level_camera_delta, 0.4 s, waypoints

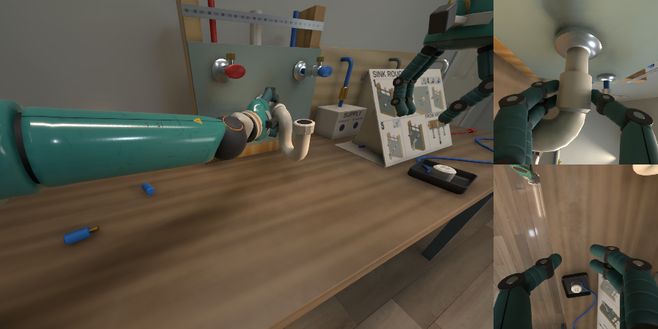R 312 61 296, 0 100 1, -38 -1 92, 38, tips 0 -28 145, 12 27 147, -12 27 146. L 78 98 465, 49 -1 87, -4 -100 1, 36, tips 0 26 144, 12 -28 147, -12 -27 147. Base. Head -14 30. Camera 265, 0 50 87, 100 0 0

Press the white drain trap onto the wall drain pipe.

R500500500500500500499t500501500m500500500 L493500515500500500486t500468485i500528490m500530489 B500500501
